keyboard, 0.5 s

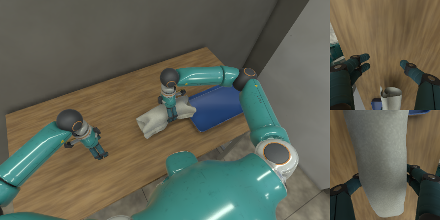R 37 750 467, 0 100 -2, 44 -2 -90, 68, tips 0 -43 145, 12 42 147, -12 43 147. L -239 730 286, 13 99 6, -43 0 90, 65, tips 0 41 145, 12 -41 146, -12 -40 146. Base. Camera 869, 3 84 54, 100 -4 0

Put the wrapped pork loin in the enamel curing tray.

R> d92 f1 w64 q1 x14 L> x1
